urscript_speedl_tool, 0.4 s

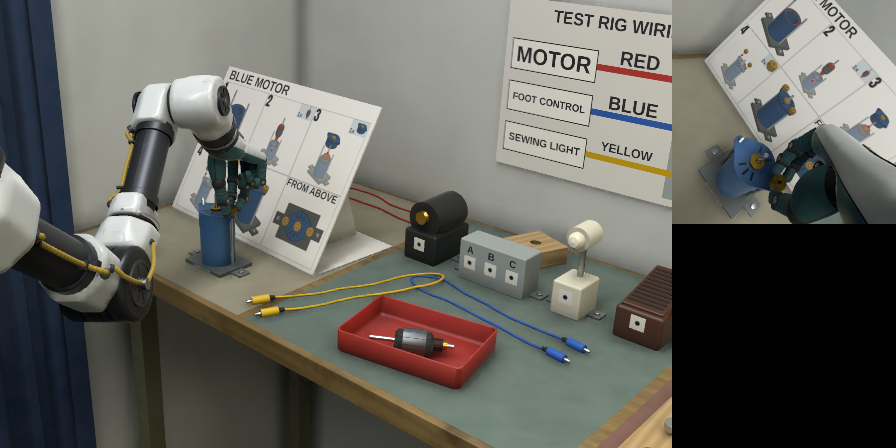R -162 498 1306, 0 100 0, 38 0 93, 14, tips 14 31 124, 24 60 126, 6 60 125, -10 40 66, -21 39 59. Base. Camera 1477, 1 38 93, 100 -2 0

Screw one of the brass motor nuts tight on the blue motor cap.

speedl(in_tool([0.001, 0.000, 0.000, 0.00, 0.01, 2.05]), a=5)
rq_move(255)
set_thumb([0.002, 0.014, -0.005])
set_index([-0.001, -0.006, 0.000])
set_middle([0.000, -0.008, -0.006])
set_ring([0.000, 0.000, -0.006])
set_little([0.002, 0.003, -0.005])
set_base([0.000, 0.000, 0.000])
